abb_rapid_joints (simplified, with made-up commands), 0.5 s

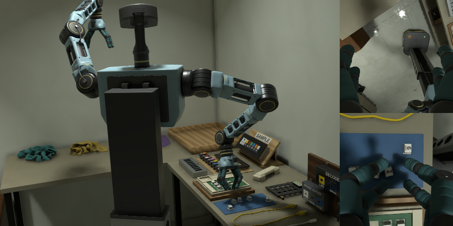R joints 54 68 -108 112 67 -71 -68, 204 -328 83, -41 -15 -90, -50 86 8, 20, tips 19 -18 131, 19 18 131, -19 18 131, -19 -18 131. L joints 153 30 -142 51 136 -115 96, 470 346 710, 0 0 -100, 0 -100 0, 112, tips 19 66 131, 19 -66 131, -19 -66 131, -19 66 131. Torso joints 885. Base. Camera -1552 -482 836, 95 22 -22, 22 -97 -6
T_ROB_R: MoveAbsJ [53.5,68.0,-108.5,112.1,67.3,-71.1,-68.3], v10, fine, tool0;
T_ROB_R: g_MoveTo 20.2;
T_ROB_R: Set_thumb [18.6,-18.2,130.7];
T_ROB_R: Set_index [18.6,18.2,131.1];
T_ROB_R: Set_middle [-18.6,18.5,130.8];
T_ROB_R: Set_ring [-18.6,-18.4,131.1];
T_ROB_L: MoveAbsJ [153.4,29.8,-142.2,50.8,136.3,-115.3,96.4], v10, fine, tool0;
T_ROB_L: g_MoveTo 111.7;
T_ROB_L: Set_thumb [18.6,66.1,131.1];
T_ROB_L: Set_index [18.6,-66.1,131.0];
T_ROB_L: Set_middle [-18.6,-66.1,131.0];
T_ROB_L: Set_ring [-18.6,66.1,131.0];
Set_torso [885.2];
Set_base [0.0,0.0,0.0];

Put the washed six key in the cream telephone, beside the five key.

T_ROB_R: MoveAbsJ [44.1,72.1,-114.1,118.5,47.5,-62.8,-54.5], v200, fine, tool0;
T_ROB_R: g_MoveTo 20.1;
T_ROB_R: Set_index [18.6,18.3,131.0];
T_ROB_R: Set_middle [-18.6,18.3,130.3];
T_ROB_L: MoveAbsJ [153.1,29.6,-142.1,50.5,136.3,-115.2,96.2], v10, fine, tool0;
